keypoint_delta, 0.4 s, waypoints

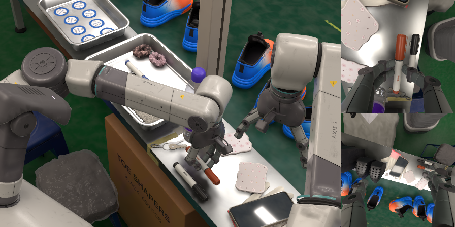R 224 871 757, 0 100 0, -81 0 59, 126, tips 0 -75 146, 12 74 147, -12 74 147. L 104 1130 921, -3 100 -2, -83 -4 -56, 11, tips 0 15 145, 12 -13 146, -12 -14 146. Camera 1182, 1 72 70, 100 -2 0

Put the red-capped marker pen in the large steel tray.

R499500500501499500501500500 L429453518510501505491500493t500485493i500511496m500511496
